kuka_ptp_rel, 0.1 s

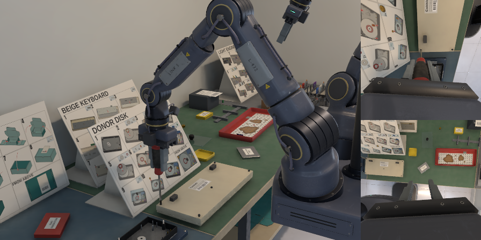R joints 23 -23 10 105 -7 72 -24, 326 -326 463, 39 5 -92, 15 -99 1, 38. L joints -23 41 -32 97 0 45 -98, 488 210 165, 0 0 -100, -99 12 0, 29. Torso joints 589. Base. Camera -235 1229 754, 50 -80 -34, -85 -53 -2

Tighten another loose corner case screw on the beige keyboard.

L: PTP_REL {A1 2.39, A2 -0.68, A3 3.58, A4 -0.13, A5 -3.55, A6 0.40, A7 -10.12}
L: GRIP(0.0)
